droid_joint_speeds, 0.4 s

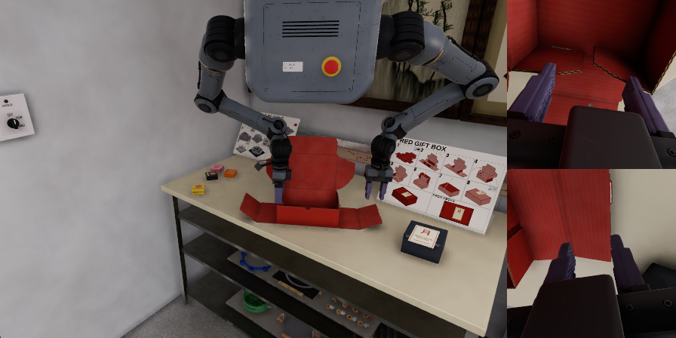R joints 53 59 -110 112 -41 -35 126, 258 -279 912, 3 3 -100, 8 -100 -3, 44. L joints 49 26 -105 99 -60 -42 66, 262 94 890, 1 0 -100, -100 1 -1, 81. Torso joints 657. Base. Camera -976 5 1533, 91 14 -39, 15 -99 -2

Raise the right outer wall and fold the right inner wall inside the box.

[-0.21, 0.05, -0.01, -0.56, 0.35, 0.34, -0.34, 0.54, 0.00, 0.00, 0.00, 0.00, 0.00, 0.00, 0.00, 0.13, 0.000, 0.000, 0.000, 0.000]
